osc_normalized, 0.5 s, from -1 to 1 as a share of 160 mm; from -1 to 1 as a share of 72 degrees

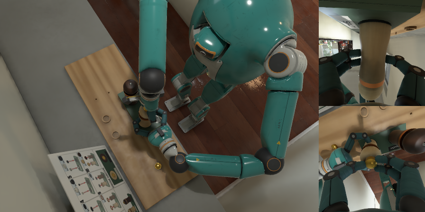R 464 99 188, 0 -1 -100, -27 -96 1, 16, tips 0 -20 129, 12 15 131, -12 12 131. L 466 90 100, -1 -97 -26, 100 -1 0, 43, tips 0 33 130, 12 -27 130, -12 -28 131. Base. Camera 647 326 1010, -25 -24 -94, -84 54 9

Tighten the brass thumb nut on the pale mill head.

[0.001, 0.000, -0.003, 0.002, 0.001, 0.418, 0.63, 0.000, -0.088, 0.034, 0.000, 0.088, 0.030, 0.000, 0.068, 0.025, 0.000, 0.000, 0.000, 0.000, 0.000, 0.000, 0.55, 0.000, 0.004, 0.008, 0.000, 0.000, 0.000, 0.000, 0.007, -0.004, 0.000, 0.000, 0.000]
